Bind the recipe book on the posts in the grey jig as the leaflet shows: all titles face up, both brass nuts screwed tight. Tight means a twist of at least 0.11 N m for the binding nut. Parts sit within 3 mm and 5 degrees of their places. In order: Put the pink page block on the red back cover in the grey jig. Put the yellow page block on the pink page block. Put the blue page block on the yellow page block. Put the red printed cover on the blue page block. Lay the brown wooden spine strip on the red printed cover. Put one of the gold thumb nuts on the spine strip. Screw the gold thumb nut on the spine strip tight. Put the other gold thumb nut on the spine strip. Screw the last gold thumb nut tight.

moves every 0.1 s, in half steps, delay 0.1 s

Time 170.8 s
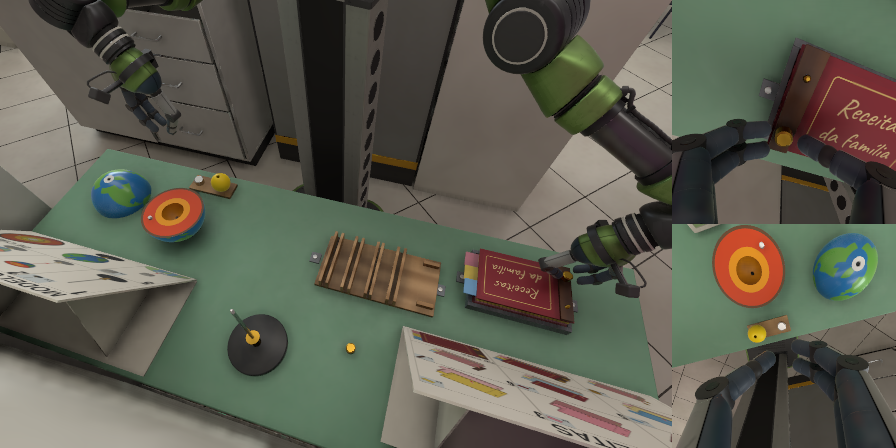C556 R412615387500600500410500544017t500482645i512516646m488516646e431577472 L608651321501600502400501494025t500522629i512479631m488479631e566560371

L498498500496366500500
L498498502496366500500
L500498500498366500500
L500498500498366498500
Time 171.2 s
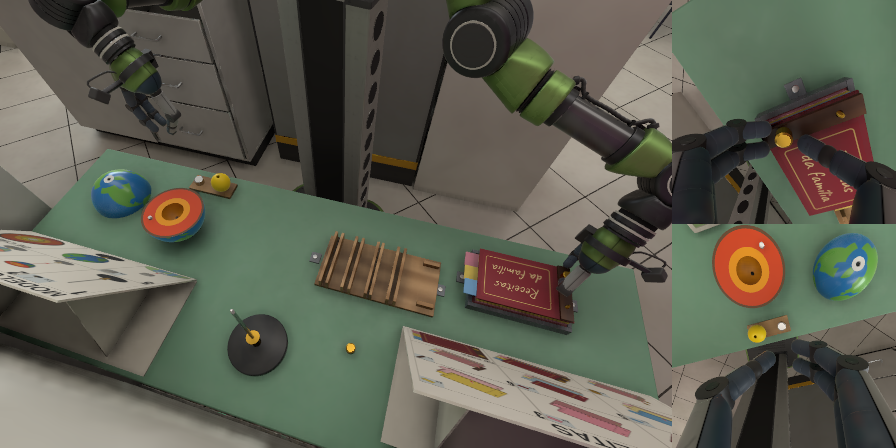C556 R412615387500600500410500544017t500482645i512516646m488516646e431577471 L608651321500600501436501423025t500522629i512479631m488479631e556569383

L500500500498366498500
L500500500498372498500
L500500500498380496500
L502500500498394496500
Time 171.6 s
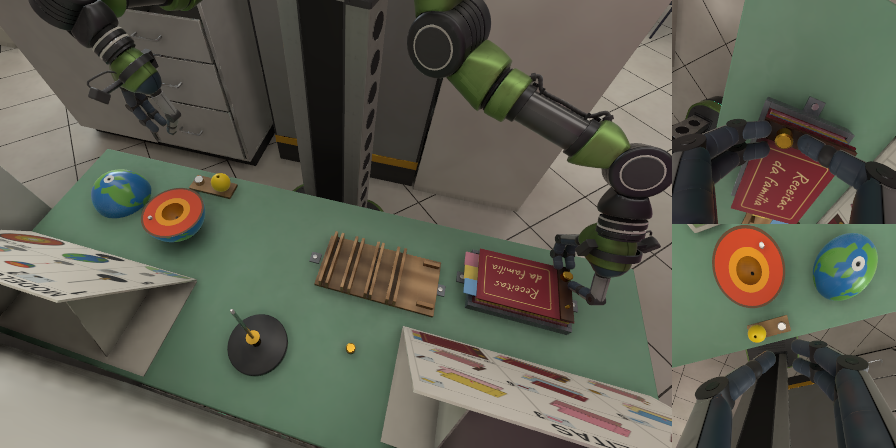C556 R412615387500600500410500544017t500482645i512516646m488516646e431577472 L608651321498600501511502401025t500522629i512479631m488479631e545574391

L502500500498416496500
L500500500498442496500t500495500i500506499m500506499
L500500500498468498500
L498500502500486498500t500495500
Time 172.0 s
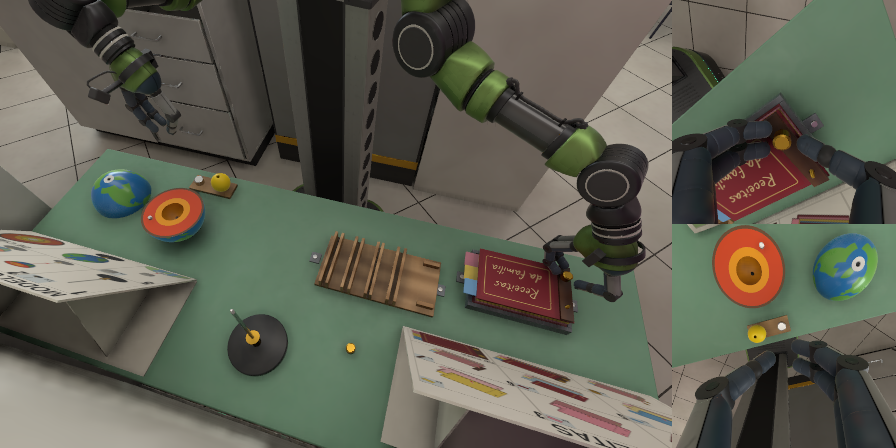C556 R412615387500600500410500544017t500482645i512516646m488516646e431577472 L608652320499600500556500417021t500520629i512482631m488481631e539576393

Lt500495500i500505500m500505500
Lt500495500i500505500m500505500
Lt500495500
Lt500501500i500505500m500502500
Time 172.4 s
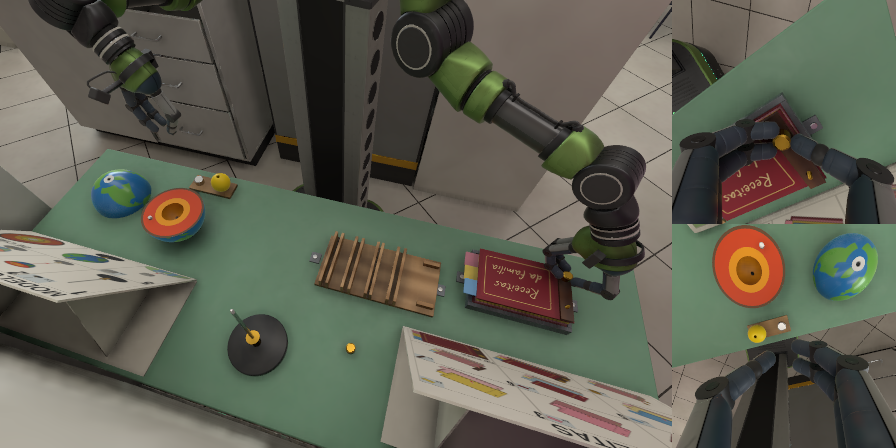C556 R412615387500600500410500544017t500482645i512516646m488516646e431577472 L608652320500600500559500419010t500514630i512487631m488487631e539576394

Lt500499499i500501499
L500498502500506500500t500496497i500502498m500503498
L500498502498520500500t500491495i500504497m500506497
L500498502500544500500t500491495
L498498502500572500500i500505498m500506497
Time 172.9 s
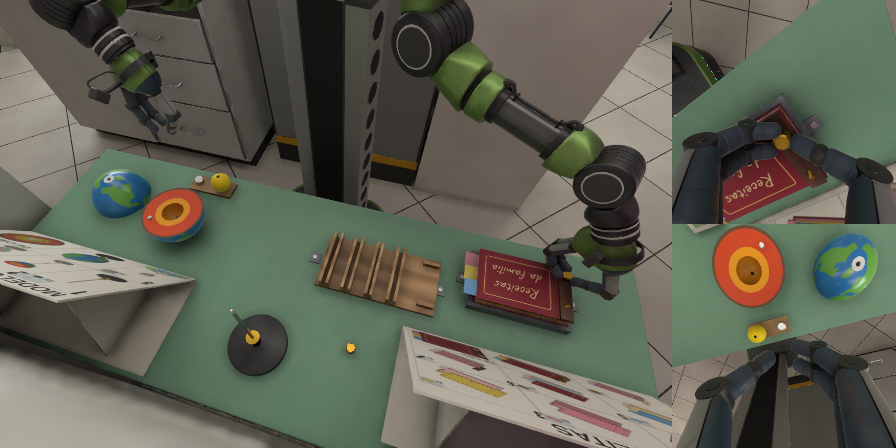C556 R412615387500600500410500544017t500482645i512516646m488516646e431577472 L608652320500600500555500417009t500514629i512489630m488487631e539576394

L498496500498594500500t500492495i500506497m500507496
L498496500498606500500t500491495i500507497m500508496
L498496500496610500500t500490494i500507496
L498496502498612502500t500489494i500508496m500509495
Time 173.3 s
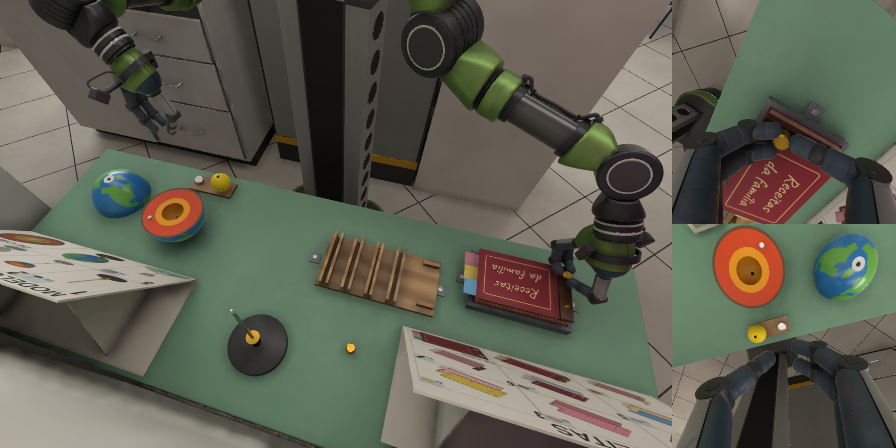C556 R412615387500600500410500544017t500482645i512516646m488516646e431577471 L608652320500600501508501400008t500513629i512489630m488487631e543575392

L498496502498612502500
L498496502498612502500
L498496504498610500500t500490494
L498496504498610500500
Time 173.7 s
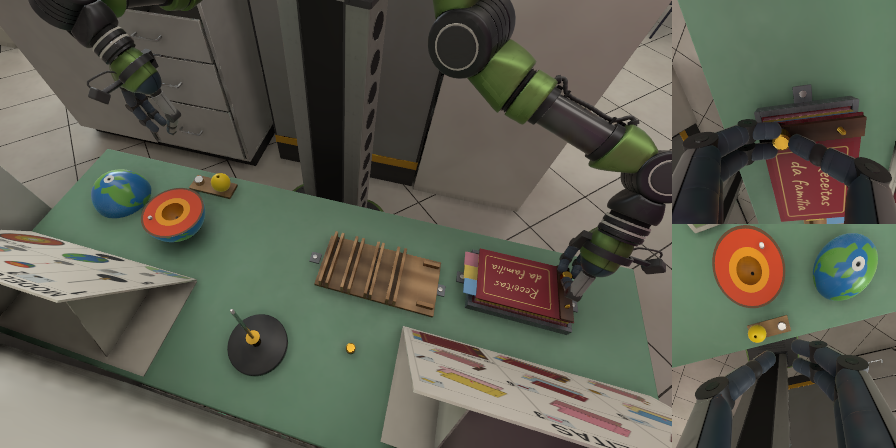C556 R412615387500600500410500544017t500482645i512516646m488516646e431577471 L608652320500600501444500417008t500513629i512489630m488487631e553571385

L498496504500610502500
L498496506500612502500
L498496506500612502500
L498496506500610502500
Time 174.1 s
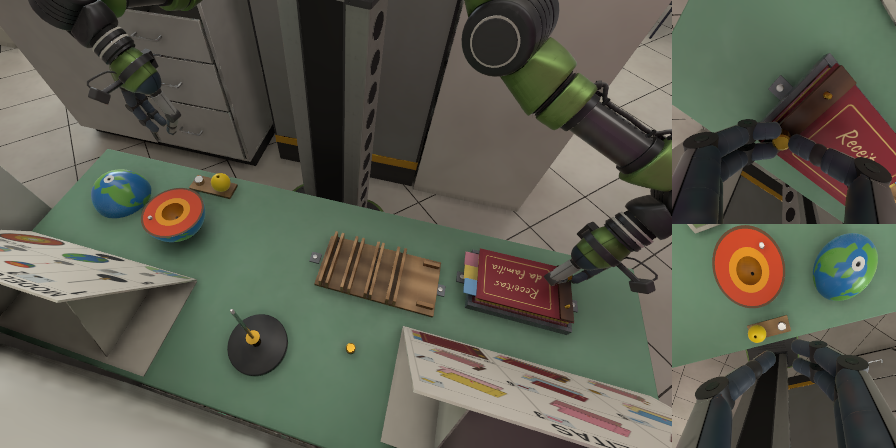C556 R412615387500600500410500544017t500482645i512516646m488516646e431577472 L608652320500600500404500471008t500513629i512489630m488487631e563564377

L498496506502610500500
L500494506502610500500
L500496506500610500500
L500496506500610502500
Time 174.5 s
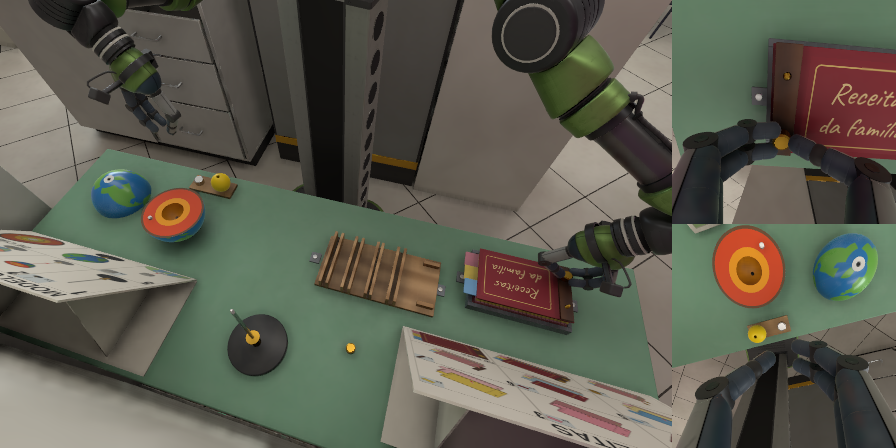C556 R412615387500600500410500544017t500482645i512516646m488516646e431577472 L608652321501600500407501537008t500513629i512488631m488487631e568556367

L500496504500604502500
L500496504502586500500
L500498502500568500500t500491496i500511494
L500498502498554498500
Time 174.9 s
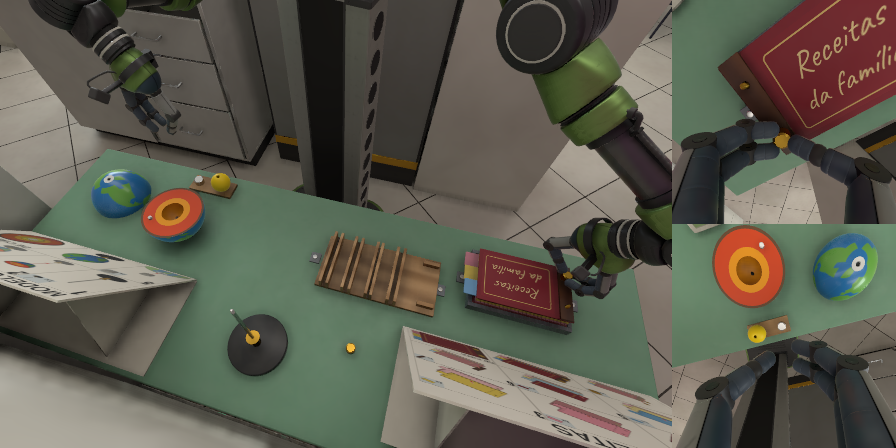C556 R412615387500600500410500544017t500482645i512516646m488516646e431577472 L608652321500600500447500585007t500512628i512487631m488489630e566554362

L498500502496548498500
L498502502496546498500
L498504502496546498500
L498506502494546498500
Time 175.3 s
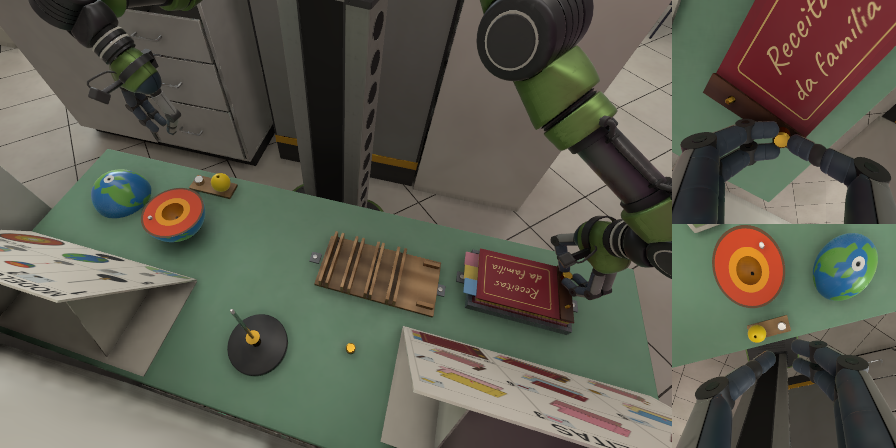C556 R412615387500600500410500544017t500482645i512516646m488516646e431577472 L608652321500600498476502597007t500512628i512486631m488489630e562558364

L498506502494544500500
L498506502494544500500t500492496i500512492
L498506502496542500500
L498506502496542500500
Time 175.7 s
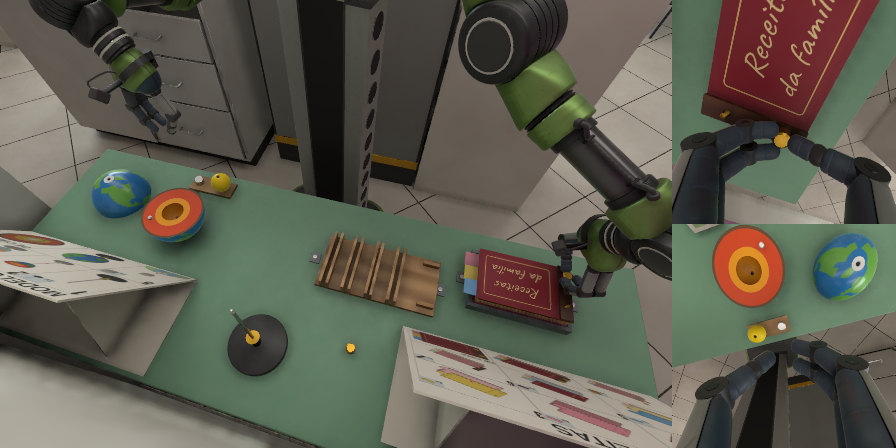C556 R412615387500600500410500544017t500482645i512516646m488516646e431577472 L608652321500600495500505600007t500512628i512486631m488490630e557562368

L498506502498538500500
L496504504500532500500i500513493m500504498
L496504504500522500500
L496504504500512500500
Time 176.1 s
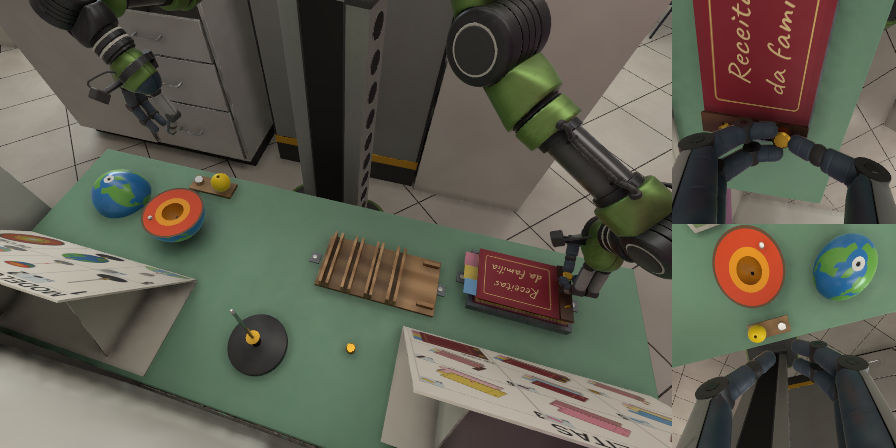C556 R412615387500600500410500544017t500482645i512516646m488516646e431577471 L609652321498600493526507596006t500512628i512485630m488493628e555564370

hold
Li500514492m500501499
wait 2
L496500504t500495498i500509496m500501500
L498498502t500499500i500502500
